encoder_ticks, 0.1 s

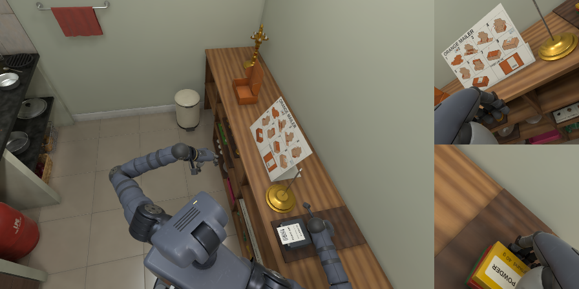R joints 23 65 -35 113 28 -86 84, 488 -423 32, 0 0 -100, 67 -74 0, 70, tips 15 4 125, 21 89 126, 3 89 126, -12 90 122, -27 88 110. L joints 42 58 -29 131 69 -77 18, 457 190 202, 8 -6 -99, -78 62 -10, 69, tips 15 -5 124, 21 -89 126, 4 -90 125, -13 -90 122, -27 -91 108. Torso joints 627. Base. Camera -83 -55 1186, 56 22 -80, 44 -89 7
2310,2790,1646,3331,2372,1074,3008,70,15,4,125,21,89,126,3,89,126,-12,90,122,-27,88,110,2525,2708,1719,3534,2831,1170,2248,69,15,-5,124,21,-89,126,4,-90,125,-13,-90,122,-27,-91,108,627,0,0,2048

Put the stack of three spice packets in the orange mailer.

2303,2788,1643,3328,2365,1080,3012,70,15,4,125,21,89,126,4,89,126,-12,90,122,-28,91,108,2525,2708,1719,3534,2831,1170,2248,70,15,-4,124,21,-89,126,4,-89,125,-13,-89,122,-27,-91,109,627,0,0,2048
